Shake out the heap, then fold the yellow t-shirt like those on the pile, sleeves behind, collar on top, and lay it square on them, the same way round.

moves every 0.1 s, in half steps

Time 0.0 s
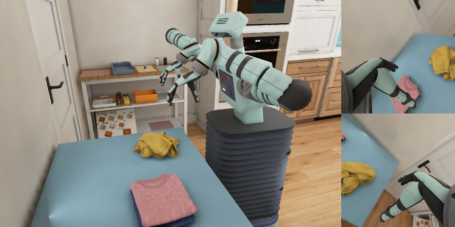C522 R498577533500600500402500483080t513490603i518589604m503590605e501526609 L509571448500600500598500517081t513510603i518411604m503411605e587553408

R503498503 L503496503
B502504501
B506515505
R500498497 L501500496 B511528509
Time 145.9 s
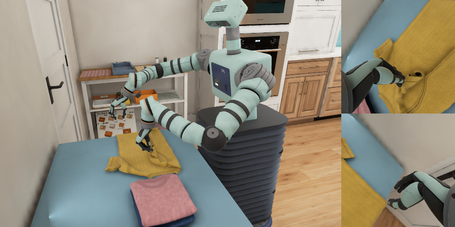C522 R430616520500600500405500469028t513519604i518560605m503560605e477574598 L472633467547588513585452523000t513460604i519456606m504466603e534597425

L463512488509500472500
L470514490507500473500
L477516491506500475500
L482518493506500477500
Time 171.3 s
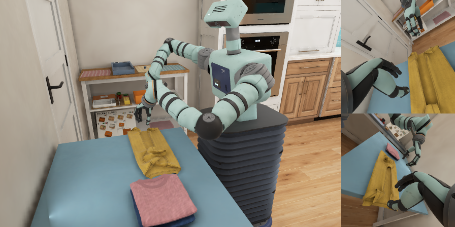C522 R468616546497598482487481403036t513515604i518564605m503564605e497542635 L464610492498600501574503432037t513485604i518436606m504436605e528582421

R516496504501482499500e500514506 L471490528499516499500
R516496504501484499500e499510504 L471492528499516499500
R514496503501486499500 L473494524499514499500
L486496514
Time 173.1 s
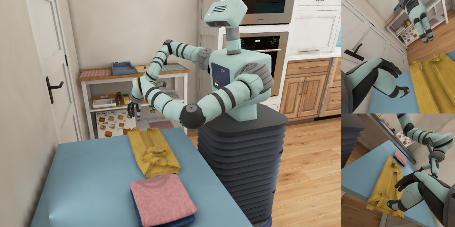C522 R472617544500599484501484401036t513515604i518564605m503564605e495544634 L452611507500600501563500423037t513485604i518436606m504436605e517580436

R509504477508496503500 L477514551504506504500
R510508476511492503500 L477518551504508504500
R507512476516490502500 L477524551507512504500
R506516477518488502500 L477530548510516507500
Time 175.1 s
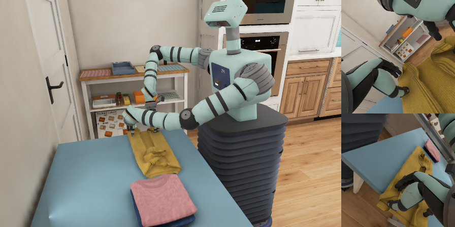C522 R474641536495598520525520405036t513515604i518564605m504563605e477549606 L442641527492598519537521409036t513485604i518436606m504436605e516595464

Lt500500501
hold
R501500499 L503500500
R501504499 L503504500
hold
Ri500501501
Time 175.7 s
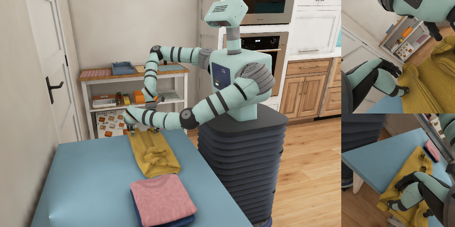C522 R474642536495598519525520405034t513515604i518562605m504563605e477549606 L442641527492598519537520409036t513485605i518436606m504436605e516595465

Lt500501500
Rm500502501
L503504497
R503502494i500502500 L504502493
R506502489 L507502487t500502500
R507500482i500503500 L509502480
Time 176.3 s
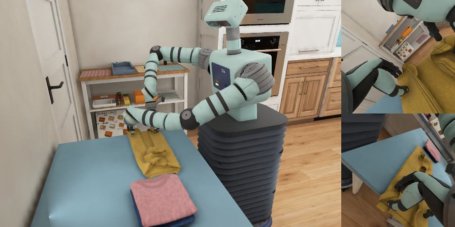C522 R474642535495598519525520405034t513515604i518561605m504562605e476549605 L442642526492598519537520409034t513482604i518436606m504436605e517596463

R509500477i500504501m500504501 L510502476
R510500476i500504501 L510500473t500506500
R512500475i500505501 L512500472t500507500
R510500476i500505500 L512500475t500507500
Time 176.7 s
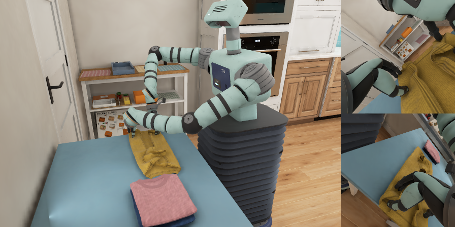C522 R476641530495598519525520405035t513515604i518562606m504563605e475550600 L444642521492598519537521409034t513483604i518436606m504436605e519598458

R509502477m500504501 L510500476t500507501
R509502480 L507500479
R507500485i500504500 L507502482
R504502490 L506502489
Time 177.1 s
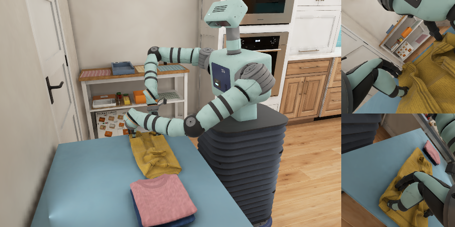C522 R477641526495598519525520405036t513515604i518564605m504564605e474550597 L445641517492598519537521409036t513484604i518436606m504436605e520599454

hold
Lt499506501
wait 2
Lt499506500
R503500500
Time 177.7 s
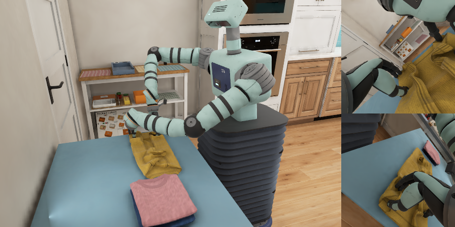C522 R477641525495598519525520405036t513515604i518564605m504564605e474550596 L445641517492598519537520409036t513484605i518436606m504436605e520599454

R500492503499500499500i500502500m499503500 L500494500497500500500t499507500
R500484506496500499500 L497484503494500497500
R500480511492500497500i500499500m500501500 L497480508490500496500
R498482516489500497500i500498500m500498500 L498480516489502497500t501500500i500501500
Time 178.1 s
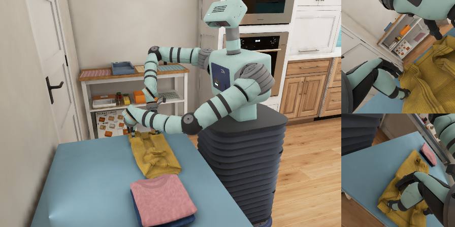C522 R476639527497599514525515404038t513515604i518566605m503566605e475549600 L444639518495599513537514408042t512491605i518436606m504436605e518596455

R496488524482498496500i500498500m501497500 L498486527485502493500t501492499i500505499m500502500
R493492532477498494500 L498490535479502490500t501497500i500500499m500501500
R491496531477498494500i500499500 L498494533477502491500t500496500i500502500m500501500
R493500521480498494500 L500498523480502494500t500499500i500497500m500499500
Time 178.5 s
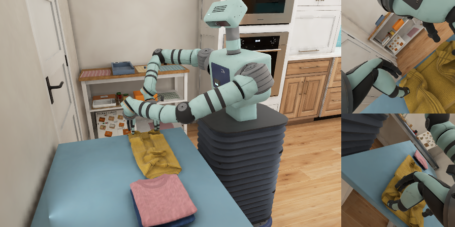C522 R474638533501600498527498404036t513515604i518564605m504564605e480555614 L444638524501600498536498407036t513486604i518438605m504437605e513589465

R498510510489498497500 L501506510489500497500
R501516501 L503514500i500498500
R503520497 L504520496
R503522497 L504520496
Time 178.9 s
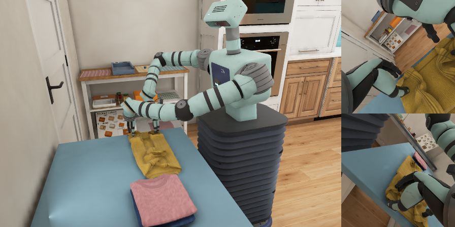C522 R474642533502600495528495404036t513515604i518564605m504564605e481561617 L444642525502600495536495407036t513485604i518436605m504436605e512588469

R503512500 L503510500
hold
R503502500
hold
Rt500502500i500498500m500498500 Lt500497500i500502500m500502500
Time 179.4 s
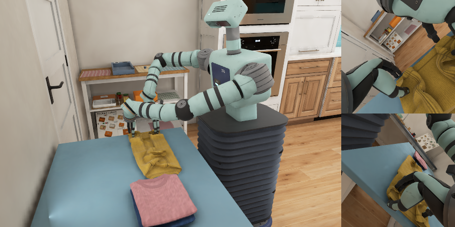C522 R474643533501600494528494404035t513515604i518564605m504563605e481562617 L443643525502600495536494407037t513486604i518436605m504436605e512588471

Rt500504500i500495500m500496500 L504500499t500495500i500504500m500505500
R503504500m500496500 L504502499i500504500
R501504499t500504500i500495500m500496500 L503502497t500495500i500504500m500505500
R503502497t500503500i500495500m500496500 L503502494i500504500m500505500
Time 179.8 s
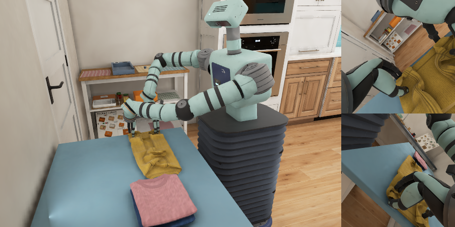C522 R474643533501600494528494404027t513519604i517559605m504560605e481562617 L444643525502600495536494407029t512483604i518441605m504442605e512588471

R503504497t500503500i500495500m500496501e494498489 L503502494t501495500i500504500m500505500
R503504497t500503500i500495500m500496501 L503502494t501495500i500504500m500505500
R503502497t500503500i500495500m500496501 L504502493t500495500i500504500m500505500
R503504497t500503500i500494500m500496500 Lt500495500i500504500m500505500
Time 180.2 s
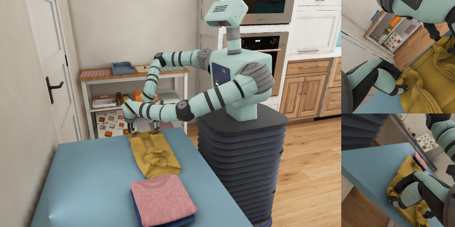C522 R475643532501600494528494404020t513522604i517555606m504555605e481561616 L444643524502600495536494407020t513479605i518446605m504448605e513588469

R503504497t500504500i500494500m500495500 L504502496t500495500i500504500m500505500
R503504497i500494499 L504502493t500494500i500504500m500505500
R503504497t500504500i500493499m500496500 Lt500494500i500504500m500505500
R503504497t500504500m500496500 L503504494t500494500i500505500m500505500
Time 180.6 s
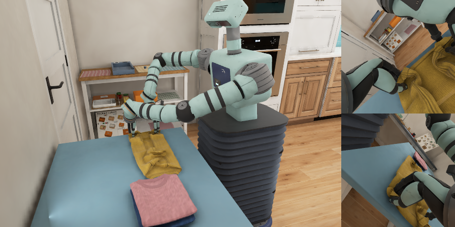C522 R475642531501600494528494404012t513525605i518549605m504550605e480561615 L444643523502600495536494407011t513476605i518450605m504454606e513589468

R503504497t500505500i500495500m500496501 L504504493t500493500i500505500m500505500
R503504497t500506500i500494500m500496501 Lt500498500i500505500m500506500
Rt501507500i500494500m500496501 L504504496t500499499i500505500m500506499
Rt501508499i500493498m500495500 L503504497i500506499m500505499
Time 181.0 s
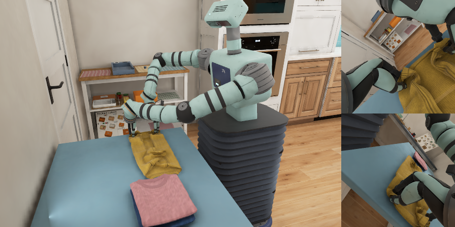C522 R475642530501600494528494404006t512527606i518545606m504547606e480561614 L445643522502600495536494407004t513474605i518456606m503459606e513589467

Rt501506499i500496499m500499500 Li500506498
Rt502517495i499490496m500495498 Lt500497499i500502499m500501499
Rt504528489i498484493m500492496 Lt501486496i499507497m500504497
Rt505534484i497479489m500490495 Lt502476491i498513494m501508495
Lt503470487i497518491m501510494
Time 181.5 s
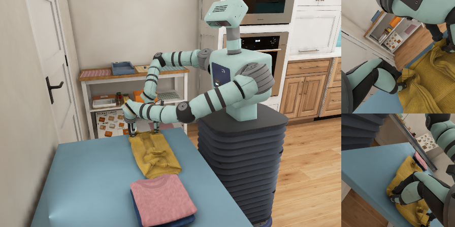C522 R475642530501600495528495404002t511528605i518542605m503544604e480561614 L445643522502600495536494407001t512473604i518459605m503460605e513589467

Li498517491
hold
Li498517491m501511494
R503502500 L503500497
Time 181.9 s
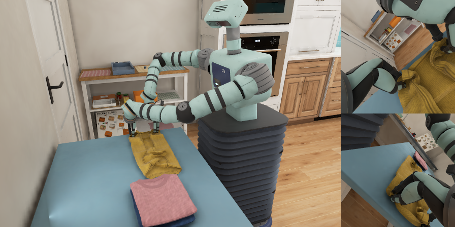C522 R475642530501600495528495404001t511529605i518542605m502544604e480561614 L445643522502600495536495407000t512472604i518459605m503460606e513589467

R501486499503500500500m502491496 L501484496504502501500
R501466496507500501500 L501464493507504501500t504471487i498518491
R503450492507500501500 L504448493507502501500
R507440490507500501500 L507438490506502503500m502510494
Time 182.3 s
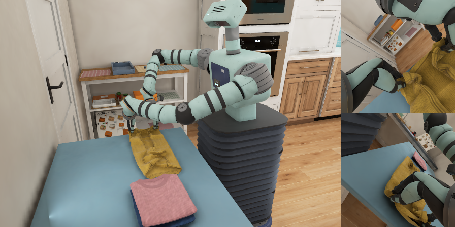C522 R475637530501600498528498404001t511529605i518541605m504544605e479555613 L444637521501600498535498406000t512470604i518459605m503461605e513589463

R507432490e500452494 L509430489t504472487i498518490
R507426487 L507426487m502510494
R510424482 L509424483e490466470
R510426476 L510424476i498519490e493466465
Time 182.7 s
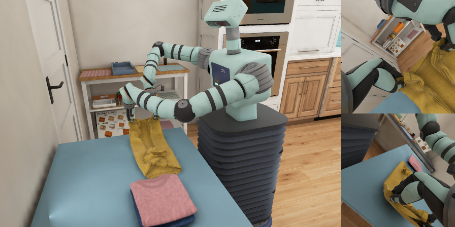C522 R476619527500600500528500404001t511529605i518541605m504544605e480544613 L446619518500600499534500406000t512470604i518459605m503461605e511583456

R512430466 L513430465e498472463
R516436459 L516436459e503476460
R517446458503500500500 L517446458503500500500e506482460
R516456459504500501500 L516456459506500500500
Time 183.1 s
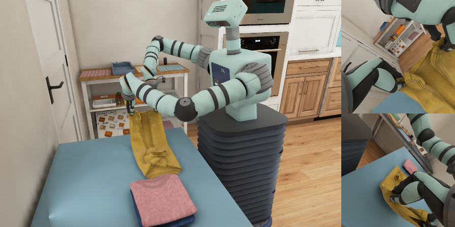C522 R479606518500600502528502404001t511529605i518541605m504544605e480536607 L448606509499600501535501406000t512470604i518459605m503461605e512578446

R516464459506500503500 L516464462507500501500
R516472465507500501500 L514472466506500503500
R510484479 L510484479504500501500
hold
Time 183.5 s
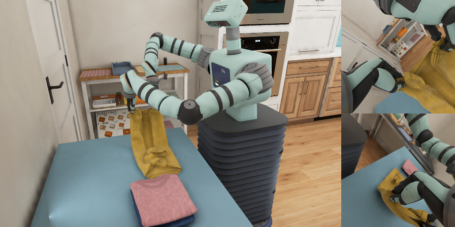C522 R481602512499600505528505404001t511529605i518541605m504544605e479531600 L450602503498600505535505406000t512470604i518459605m503461605e515577439

hold
hold
hold
hold
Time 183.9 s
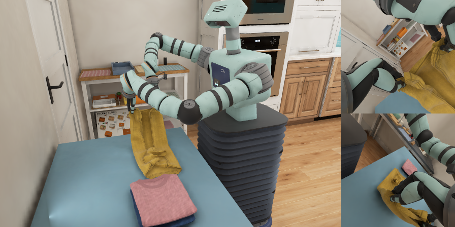C522 R481602512499600505528505404001t511529605i518541605m504544605e478531600 L450602504498600505535505406000t512470604i518459605m503461605e515577439

hold
hold
hold
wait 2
B500501500
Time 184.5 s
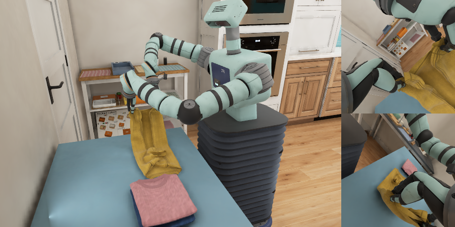C522 R481602512499600505528505404001t511529605i518541605m504544605e478531600 L450602504498600505535505406000t512469604i518459605m503461605e515577439

B500508500
B499522500
B499537500
B498548500
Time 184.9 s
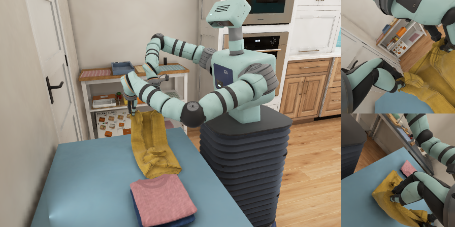C522 R484602502499600504528505404001t511529605i518541605m504544605e481531590 L454602493498600504535504406000t512469604i518459605m503461605e518577430

B498554500
B498554500
B498550500
B499541500
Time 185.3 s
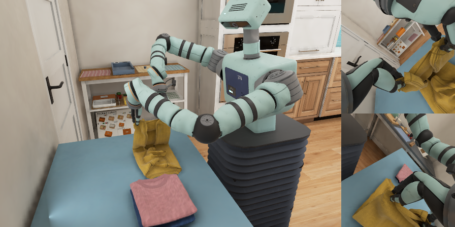C522 R492602478499600506528506404001t511529605i518541605m504544605e489531569 L462602469498600505535506406000t512469604i518459605m503461605e525577408

B499528500
B499513500
hold
hold
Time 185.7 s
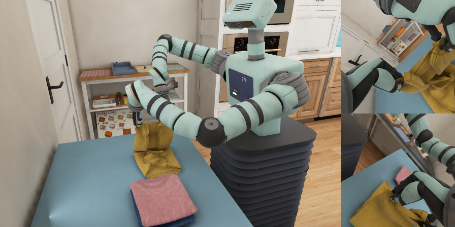C522 R493602474499600505528505404001t511529605i518541605m504544605e491531562 L463602465498600505535505406000t512469604i518459605m503461605e527577401

hold
hold
hold
hold
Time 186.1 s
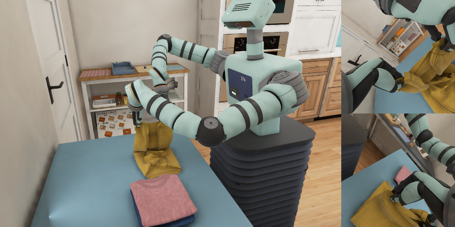C522 R493602474499600505528505404001t511529605i518541605m504544605e491531562 L463602465498600505535505406000t512469604i518459605m503461605e527577401

hold
hold
hold
hold
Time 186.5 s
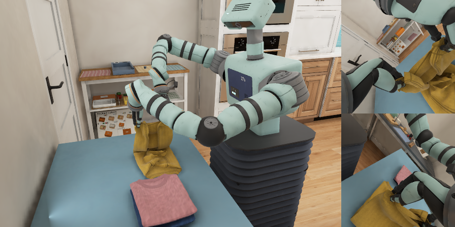C522 R493602474499600505528505404001t511529605i518541605m504544605e491531562 L463602466498600505535505406000t512469604i518459605m503461605e527577401

R506504489506500503500 L506504486504502501500
R510512476513500504500 L509512475510502504500
R512516472516500504500 L510516468513504504500
R513520470517500506500 L510520468513504504500
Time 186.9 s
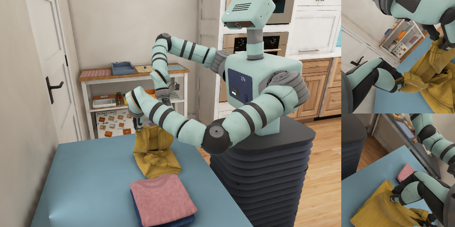C522 R495605470497599514527515405001t511529605i518541605m504544605e490529553 L464605460496599512532513406000t512469604i518459605m503461605e531582397

R513524470517500506500 L510524468513502504500
R513528470518500507500 L512528469514502506500
R514534469523500509500 L512534469514502506500
R516540468525500509500 L512540466516502504500
